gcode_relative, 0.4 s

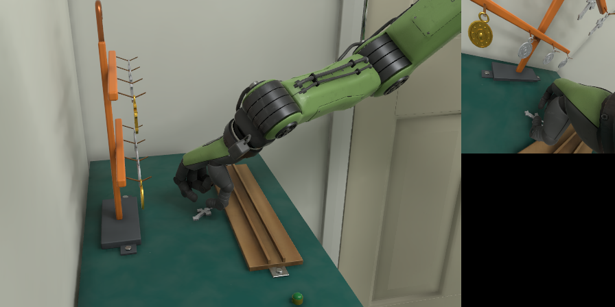R 442 -564 18, 1 -7 -100, 4 -100 7, 8, tips 17 30 106, 18 64 108, 6 43 75, -10 40 66. Camera 1020 -89 438, -74 -54 -40, -58 81 0

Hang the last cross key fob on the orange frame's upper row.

G91 G1 X6.8 Y-0.3 Z-17.0 A1.3 B-0.6 C0.6 S8.4
